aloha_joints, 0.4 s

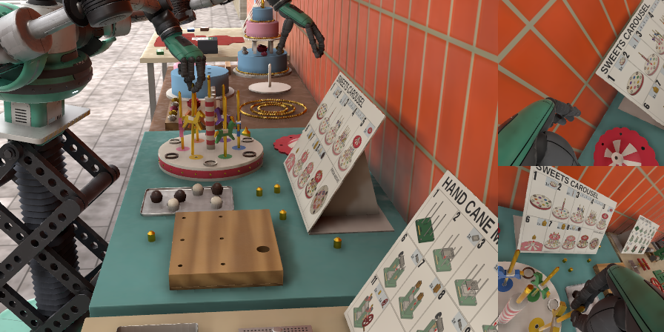R joints 119 6 -98 106 80 -100 124, 408 63 204, 0 -1 -100, 88 -48 0, 1, tips 15 39 123, 21 54 126, 7 57 125, -10 40 66, -22 39 59. L joints 99 49 -74 71 -101 71 -170, 656 298 260, -1 0 -100, -98 20 1, 96, tips 15 12 123, 21 -106 124, 4 -106 125, -13 -107 122, -28 -104 102. Torso joints 257. Base. Camera 858 -1389 573, -19 91 -37, 98 20 -1
[1.724, 0.850, -1.288, 1.239, -1.762, 1.246, -2.961, 1.00, 0.015, 0.012, 0.123, 0.021, -0.106, 0.124, 0.004, -0.106, 0.125, -0.013, -0.107, 0.122, -0.028, -0.104, 0.102, 2.083, 0.109, -1.718, 1.846, 1.405, -1.753, 2.169, 0.01, 0.015, 0.039, 0.123, 0.021, 0.054, 0.126, 0.007, 0.057, 0.125, -0.010, 0.040, 0.066, -0.022, 0.039, 0.059, 0.257, 0.000, 0.000, 0.000]

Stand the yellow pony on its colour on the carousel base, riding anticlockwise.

[1.724, 0.851, -1.288, 1.240, -1.762, 1.246, -2.961, 1.00, 0.015, 0.012, 0.123, 0.021, -0.106, 0.124, 0.004, -0.106, 0.125, -0.013, -0.107, 0.122, -0.028, -0.104, 0.102, 2.072, 0.094, -1.727, 1.816, 1.391, -1.742, 2.157, 0.00, 0.015, 0.042, 0.122, 0.021, 0.051, 0.125, 0.007, 0.056, 0.125, -0.010, 0.040, 0.066, -0.021, 0.039, 0.059, 0.257, 0.000, 0.000, 0.000]
